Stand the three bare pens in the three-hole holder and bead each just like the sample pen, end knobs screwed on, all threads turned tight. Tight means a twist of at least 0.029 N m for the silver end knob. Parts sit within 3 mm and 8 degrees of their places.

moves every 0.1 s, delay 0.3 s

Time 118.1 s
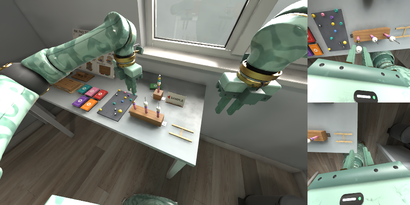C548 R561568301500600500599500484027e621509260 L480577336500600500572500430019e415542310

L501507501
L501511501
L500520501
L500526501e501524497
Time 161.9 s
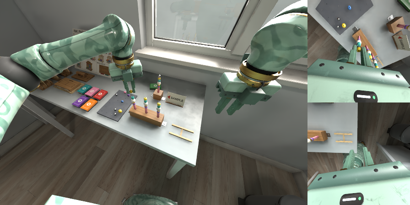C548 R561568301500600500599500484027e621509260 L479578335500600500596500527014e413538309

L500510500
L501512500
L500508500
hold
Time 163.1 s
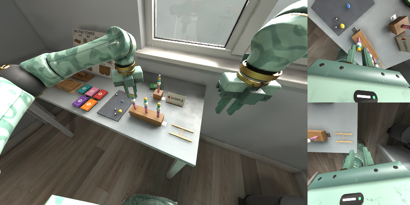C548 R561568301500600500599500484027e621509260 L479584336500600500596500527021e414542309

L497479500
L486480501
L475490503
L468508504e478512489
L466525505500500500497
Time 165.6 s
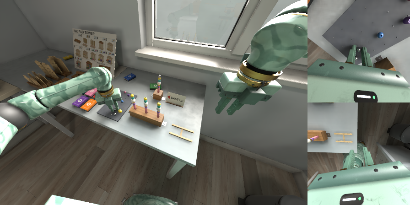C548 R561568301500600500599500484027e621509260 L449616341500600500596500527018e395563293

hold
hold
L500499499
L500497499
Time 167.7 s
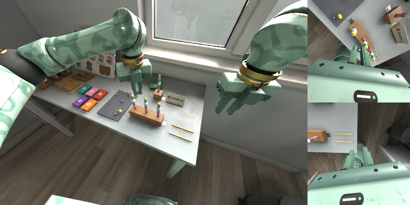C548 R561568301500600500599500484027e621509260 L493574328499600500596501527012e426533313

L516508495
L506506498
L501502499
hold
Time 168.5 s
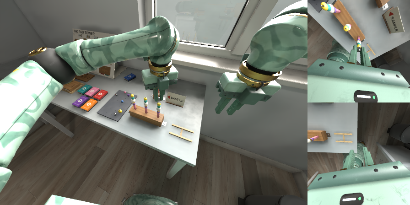C548 R561568301500600500599500484027e621509260 L509577324500600500596500527012e438534314

L502503496
L501504498
L500505499
L499505499
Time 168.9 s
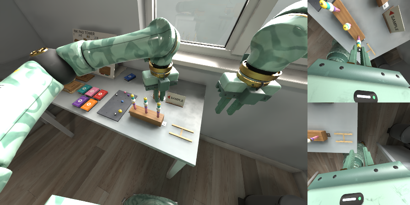C548 R561568301500600500599500484027e621509260 L509578323500600500596500527012e439535314

L499505499
L500504500
L500499499
hold
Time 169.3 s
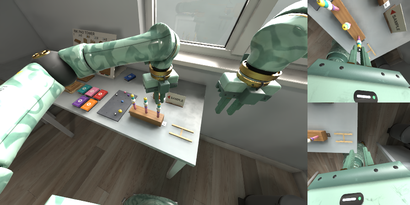C548 R561568301500600500599500484027e621509260 L509580322500600500596500527012e438536314

L500500500
hold
hold
hold
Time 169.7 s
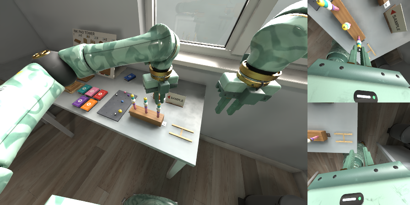C548 R561568301500600500599500484027e621509260 L509580322500600500596500527012e438536314

L500500500500522500500
L500500501500545500500e504517500
L499500501501553500500
L499500501501553500500e506520499
L500499500501553501500
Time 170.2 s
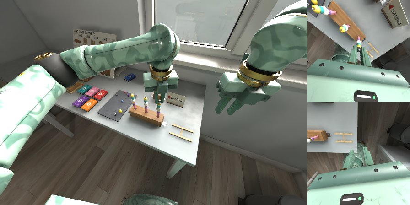C548 R561568301500600500599500484027e621509260 L509580323500600499600500494012e439540314

L500500500501553501500e503506500
L500500501501553501500e500499500
L499500500500553501500e500500500
L499500500500553500500e500501500
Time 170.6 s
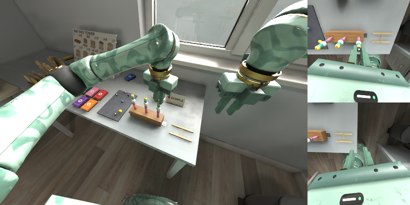C548 R561568301500600500599500484027e621509260 L509580323500600500573500431012e441546314

L500500500501551500500e500500500
L500499500501538501500
L500499500501525501500e500498500
L500500499500519500500
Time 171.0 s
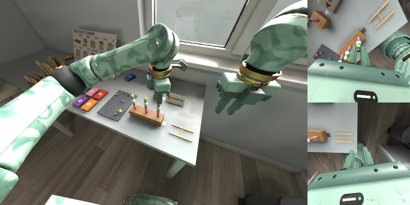C548 R561568301500600500599500484027e621509260 L509580323500600499502499400012e441546314

L499500499500518500500
L500499500500518500500e500501500
L500500500500520500500e499498500
L500500499501532500500e499498500
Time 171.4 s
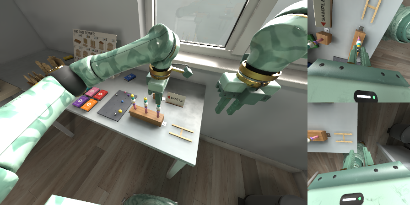C548 R561568301500600500599500484027e621509260 L509580323500600500463500407012e441546314

L500499499501545500500e499499500
L500500500501552500500e500501500
L500500500500553500500e500501500
L499499500500554501500e501502500
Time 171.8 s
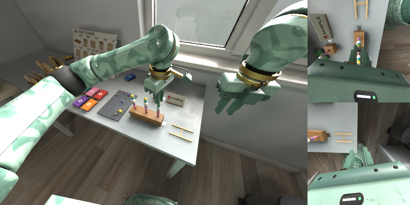C548 R561568301500600500599500484027e621509260 L509580323500600500422500437012e441546314

L500500500501554500500e501502500
L500500499501553500500e499499500
L499500499501553501500e500500500
L500500500500554500500e500501500
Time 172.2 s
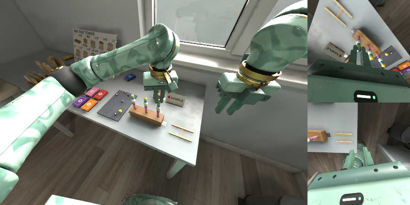C548 R561568301500600500599500484027e621509260 L509580324500600500400500503012e441546314

L500500500500554500500e500500500
L500499499500553501500e500499500
L500499499501553501500e500499500
L500500500500553500500e500500500
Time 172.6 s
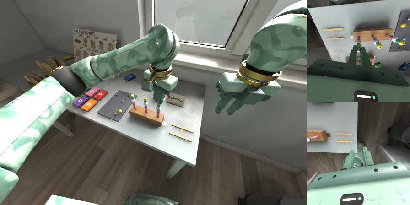C548 R561568301500600500599500484027e621509260 L509580323500600500433500574012e441547314

L499500500500550500510
L499500500500532500500
L500499499500512500500
hold
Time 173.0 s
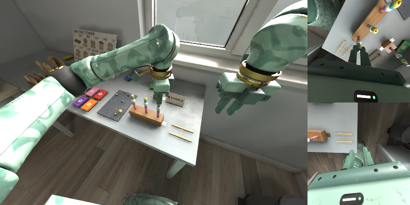C548 R561568301500600500599500484027e621509260 L509580324500600500506500600012e441546314

L500499499501496500500
L500500500500478500500
L500500500500458500500
L500499499500449500500
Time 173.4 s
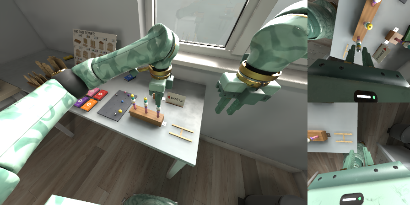C548 R561568301500600500599500484027e621509260 L509580323500600500523500597022e441548314

L500499499500448499500
L500499499500448499500
L500499500500448500500
L500499500500448500500
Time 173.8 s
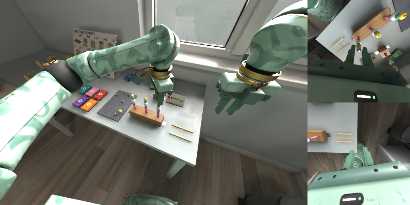C548 R561568301500600500599500484027e621509260 L509580323500600500464500593022e440542314

L499499499500448499500
L499499499500448499500
L500499499499448499500
L500499499499448499500
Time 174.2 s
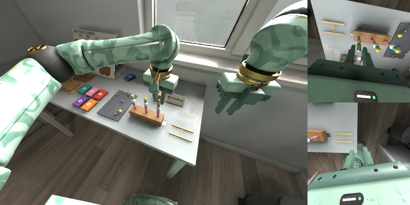C548 R561568301500600500599500484027e621509260 L509580323499600500408499540022e438533314

L500500500500448500500
L500500500500448500500
L500499499500448500500
L500499499500448500500
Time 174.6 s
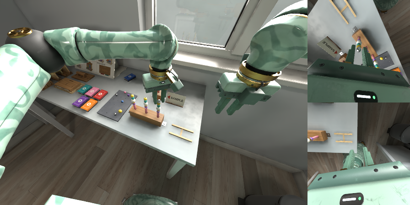C548 R561568301500600500599500484027e621509260 L509580323500600500407500463022e437525313

L500499499499448499500
L500499499499448499500
L500499499500448500500
L500499499500448500500
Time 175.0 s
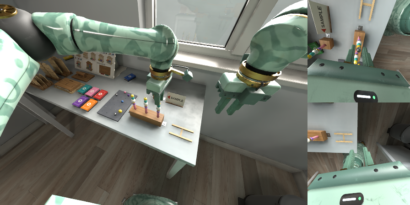C548 R561568301500600500599500484027e621509260 L509580323500600500460500408022e439516311

L499499500500448500500
L499499500500448500500
L500499499500448499500e509478489
L500499499500448499500e508483491
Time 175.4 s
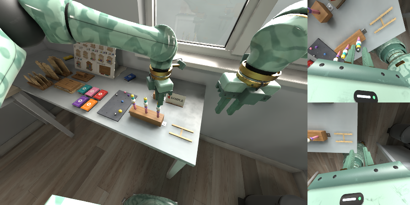C548 R561568301500600500599500484027e621509260 L509580323500600500537500407022e440508309

L500499500500447500500e503493496
L500499500500448500500e502498499
L500500499500448499500e499500500
L500500499500448499500e499500500
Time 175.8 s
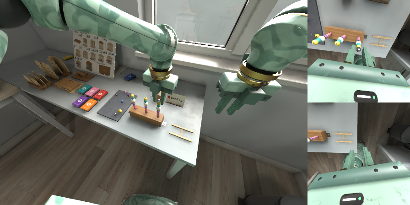C548 R561568301500600500599500484027e621509260 L509580323500600500592500461022e444499304

L499500499499452500500e499502501
L500499500500470500500
L500499500500489500500
hold
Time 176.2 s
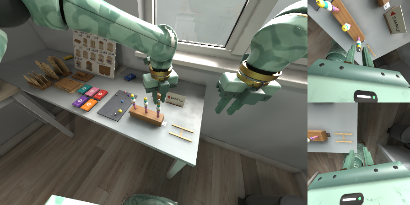C548 R561568301500600500599500484027e621509260 L509580323500600500593500537022e444499304

hold
L500500499500500500486
L499500499
hold
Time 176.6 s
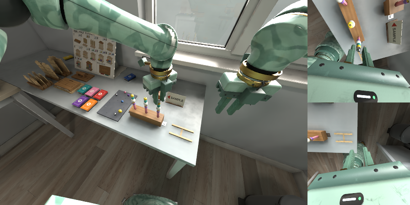C548 R561568301500600500599500484027e621509260 L509580323500600500585500553022e445499304

hold
L500500500500504500500
L500500500500522500496
L500500499500542500500
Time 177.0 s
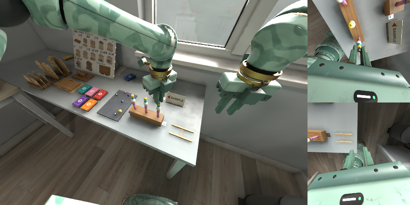C548 R561568301500600500599500484027e621509260 L509580323500600500585500553012e444499304

L500500500500551500500
L499500500501552500500
L500500499501552500500
L500500499500552500500
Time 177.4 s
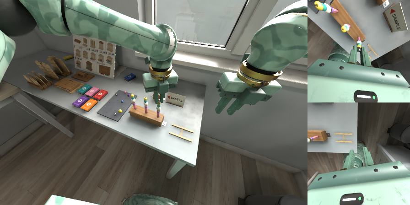C548 R561568301500600500599500484027e621509260 L509580323500600500599500514012e442502306

L500500500500552501500
L500499500500552501500
L500499499501552501500
L500500499501553500500
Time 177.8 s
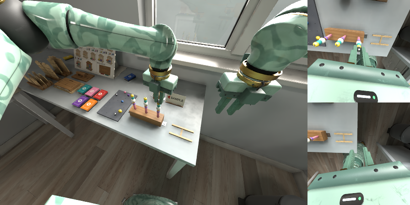C548 R561568301500600500599500484027e621509260 L509580323500600500579500439012e439511310

L499500500500552500500
L499500500500552500500
L500500500501552501500
L500500499501552501500
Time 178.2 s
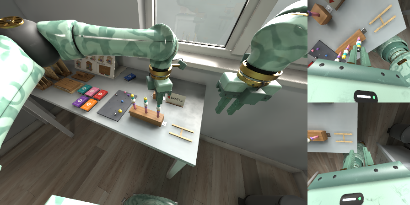C548 R561568301500600500599500484027e621509260 L509580323500600500513500401012e438520312

L501500499501552500500
L500500499500550500500
L500500499500538500500e502517501
L500499500501525500500
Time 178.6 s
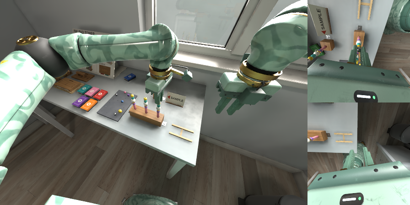C548 R561568301500600500599500484027e621509260 L509580323500600500431500427012e437530314

L500499500501518500500
L500499499500517500500
L500500499500517500500
L500500499500519500500
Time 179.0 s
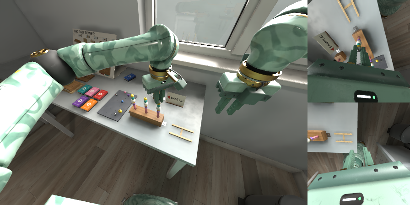C548 R561568301500600500599500484027e621509260 L509580323500600500408500461012e438535314

L500500499500532500500
L500500500501545501500e505518500
L500500500501550501500
L500500499500552500500
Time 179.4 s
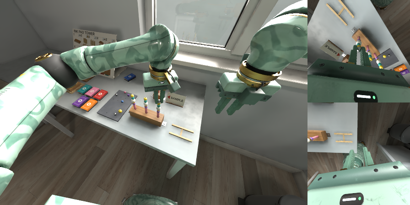C548 R561568301500600500599500484027e621509260 L509580323500600500400500499011e439540314

L499499499500552500500e503510499
L499499499501552500500e501503499
L500500499501552501500e501500500
L500500500500552501500e501499500
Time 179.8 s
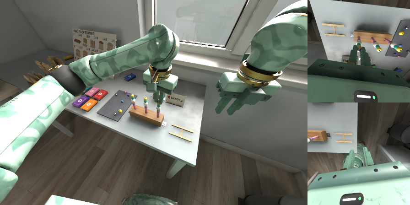C548 R561568301500600500599500484027e621509260 L509580323500600500428500569011e441546314

L500500500500552500500e500500500
L500499499500549500511
L500499499501531500500
hold
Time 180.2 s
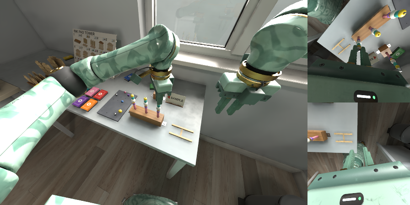C548 R561568301500600500599500484027e621509260 L509580323500600500488500599011e441547314

L500500500500502500500
L500500499500496500500
L500499499500478500500
L499499499500459500500
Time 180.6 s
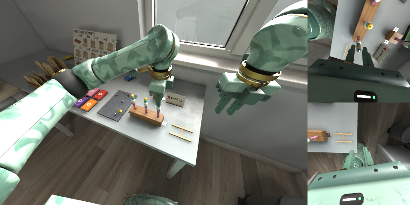C548 R561568301500600500599500484027e621509260 L509580323500600500525500597022e441549314

L499499500500449500500
L500499500500447499500
L500499500500448499500
L500499499500448499500
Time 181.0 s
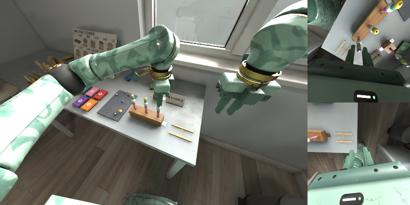C548 R561568301500600500599500484027e621509260 L509581323500600500484500599022e440545314

L500499499499447499500
L500499499499447500500
L499499500500448500500
L500499500500448500500
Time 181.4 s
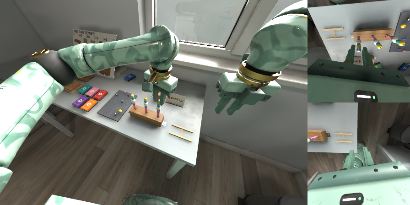C548 R561568301500600500599500484027e621509260 L509581323500600500419500558022e438536314

L500499499500448499500
L500499499500448499500
L499499500500448500500
L500500499499448500500
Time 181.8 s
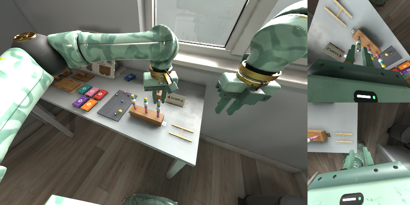C548 R561568301500600500599500484027e621509260 L509580323500600500404500474022e438525313

L500500499499448499500
L500499500500448499500
L499499500500448500500
L500499499500448500500
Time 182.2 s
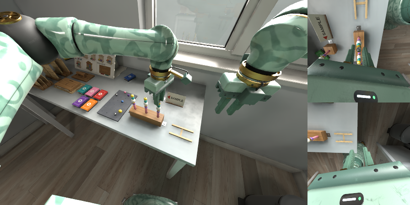C548 R561568301500600500599500484027e621509260 L509581323500600500442500418022e438518312

L500499499500448500500
L499499499499448500500
L500499499499448499500
L500499499500448499500
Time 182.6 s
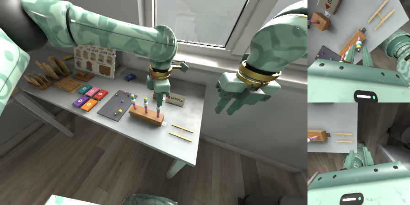C548 R561568301500600500599500484027e621509260 L509580323500600500527500404022e440508309

L499500500500449500500
L500500500500448500500e506489494
L500499500500448500500e501497498
L499499499500448500500e500500500
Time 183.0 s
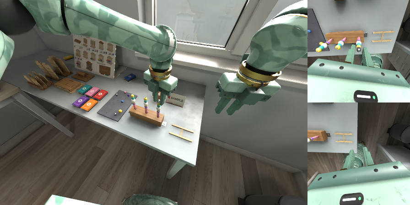C548 R561568301500600500599500484027e621509260 L509580323500600500582500443022e443502306

L500499499500448499500e499500500
L500499499500451499500e497502501
L500500500500470500500
L500500500500490500500
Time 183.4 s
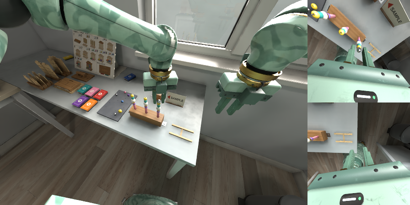C548 R561568301500600500599500484027e621509260 L509580323500600500598500518022e444499304

hold
L499499499500500500500
L499500499500500500485
hold
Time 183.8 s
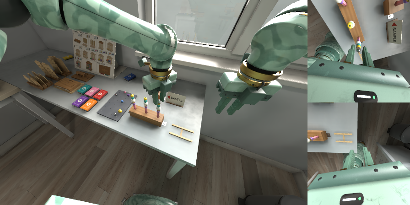C548 R561568301500600500599500484027e621509260 L509580323500600500585500552022e444499304

hold
hold
L500499499500504500496
L500499499500522500500
L500499500500541500500
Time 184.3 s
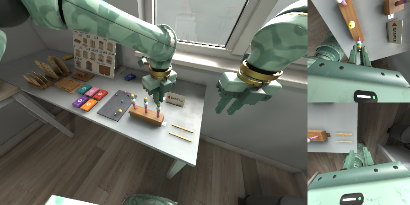C548 R561568301500600500599500484027e621509260 L509580323500600500585500552011e444499304

L500500500500550500500
L500500499500552501500
L500499499500553501500
L500499499500552500500
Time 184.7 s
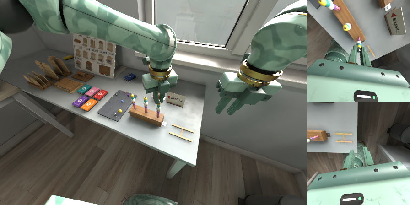C548 R561568301500600500599500484027e621509260 L509580323500600500599500513011e441505307

L500500500500551500500
L499500500501552500500
L500500499501552500500
L500500499500552501500
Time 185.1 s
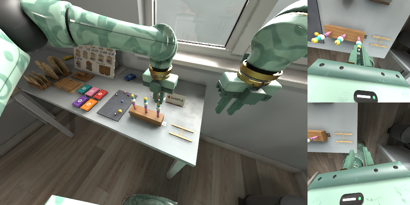C548 R561568301500600500599500484027e621509259 L509580323500600500579500439011e438514311

L500500500500552501500
L500500500501552500500
L499500499501552500500
L500499499501553501500
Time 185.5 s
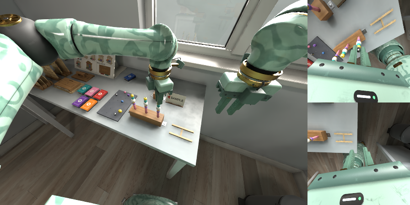C548 R561568301500600500599500484027e621509260 L509580323500600499513499401011e437522313

L500500500501553501500
L500500500500551500500e503522502
L500500499500551500500
L500500499501552500500
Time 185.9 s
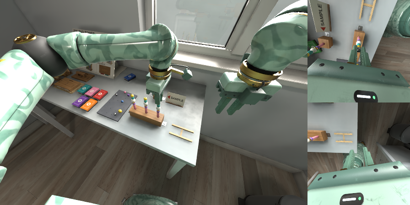C548 R561568301500600500599500484027e621509259 L509580323500600500438500421011e438530314

L500500499501553500500
L500499499501552500500
L500500500501552501500e506521499
L500500500500552501500
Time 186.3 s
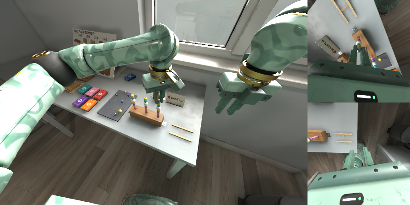C548 R561568301500600500599500484027e621509260 L509580323500600500402500478011e438537314

L500500499500552500500e503510499
L500500499501552500500e500502500
L500500499501552500500e500500500
L500499500500552501500e501500500
